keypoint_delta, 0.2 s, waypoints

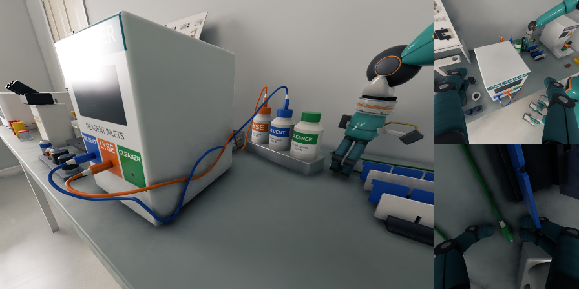R 323 195 354, -5 99 9, -80 1 -60, 38, tips 0 -28 129, 12 27 131, -12 27 131. L -246 -216 201, 69 58 43, 53 0 -85, 126, tips 0 75 145, 12 -74 147, -12 -74 147. Base. Camera 198, 0 33 94, 100 0 0

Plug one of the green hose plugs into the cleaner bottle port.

R500503500t500499500i500500500m500500500 B500500500
